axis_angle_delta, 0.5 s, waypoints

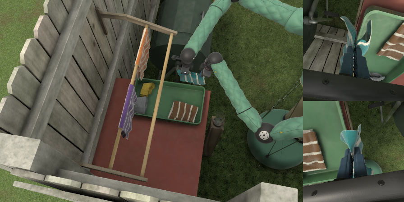R 717 -529 179, 6 -4 -100, -59 -81 0, 5. L 628 -463 184, 25 -18 -95, 59 81 0, 4. Base. Camera 1178 288 1820, -10 -40 -91, -91 41 -8

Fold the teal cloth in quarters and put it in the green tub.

right position: 0.0 0.0 -4.9; rotation: -0.78 0.62 -0.04 6.0; gripper: 0.7
left position: 0.1 0.0 -4.9; rotation: -0.69 0.72 -0.12 5.3; gripper: 0.1
base: 0.0 0.0 0.0
